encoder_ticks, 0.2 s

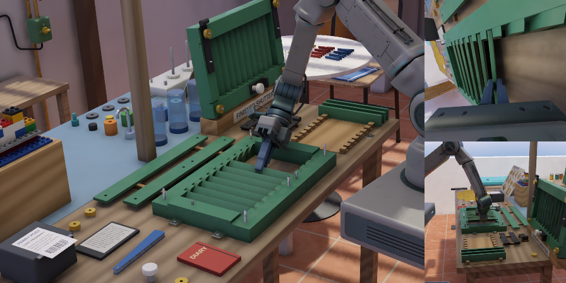R joints 7 48 -3 108 55 58 -64, 508 77 814, -13 69 -71, 12 -70 -71, 7. Torso joints 498. Base. Camera -575 1304 1608, 66 -64 -40, -72 -69 -6
2125,2590,2011,3282,2672,2711,1322,7,498,0,0,2048

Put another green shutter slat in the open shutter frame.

2125,2590,2011,3283,2672,2711,1322,18,498,0,0,2048
